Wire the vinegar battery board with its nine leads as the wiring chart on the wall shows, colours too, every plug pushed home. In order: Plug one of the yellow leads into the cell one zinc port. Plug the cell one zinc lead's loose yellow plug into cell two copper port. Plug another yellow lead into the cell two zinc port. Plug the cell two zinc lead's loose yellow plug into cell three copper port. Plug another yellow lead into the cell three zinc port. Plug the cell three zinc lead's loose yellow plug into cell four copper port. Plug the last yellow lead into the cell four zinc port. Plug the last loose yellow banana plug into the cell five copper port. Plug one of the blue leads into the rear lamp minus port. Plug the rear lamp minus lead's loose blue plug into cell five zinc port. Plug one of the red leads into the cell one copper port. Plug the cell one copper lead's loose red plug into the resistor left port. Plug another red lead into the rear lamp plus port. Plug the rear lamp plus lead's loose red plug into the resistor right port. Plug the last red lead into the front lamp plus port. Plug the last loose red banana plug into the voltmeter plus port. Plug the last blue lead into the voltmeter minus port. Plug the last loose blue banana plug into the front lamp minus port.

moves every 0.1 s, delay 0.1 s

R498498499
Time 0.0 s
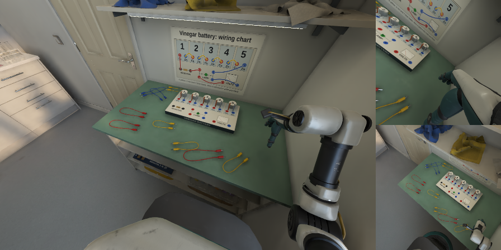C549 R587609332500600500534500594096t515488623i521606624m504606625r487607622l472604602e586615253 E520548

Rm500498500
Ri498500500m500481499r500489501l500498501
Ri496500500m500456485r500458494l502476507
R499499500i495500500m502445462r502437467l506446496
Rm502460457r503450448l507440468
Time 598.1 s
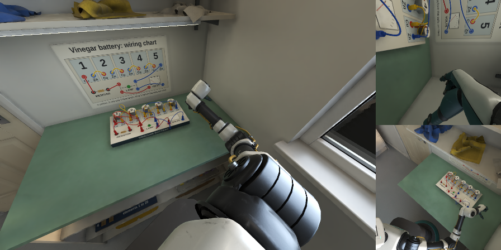C546 R527615427557567547436500577071t516488623i515604624m507543575r490540566l478539560e555606323 E455545

hold
hold
hold
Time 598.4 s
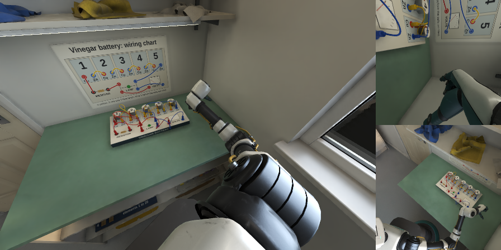C546 R527615427557567547436500577071t516488623i515604624m507543575r490540566l478539560e555606323 E455545

hold
hold
hold
hold
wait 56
done
